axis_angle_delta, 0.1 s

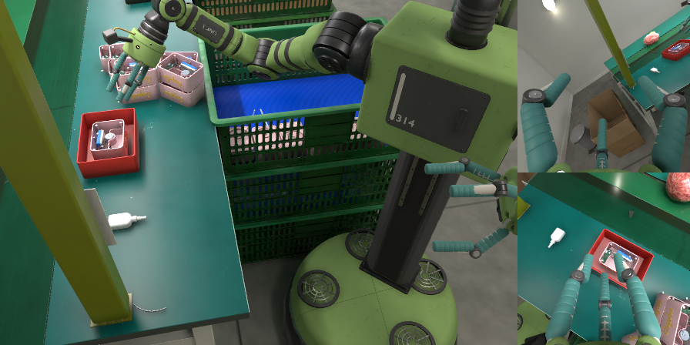R 292 -652 201, 66 -20 -72, 16 -91 39, 36. L 410 81 425, 53 -84 -7, -85 -53 -4, 102. Camera 829 108 867, -56 -39 -73, -56 83 0

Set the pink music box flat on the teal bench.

right position: -2.3 -4.6 -3.5; rotation: -0.62 0.60 -0.50 11.2; gripper: 2.9
left position: 0.0 0.0 0.0
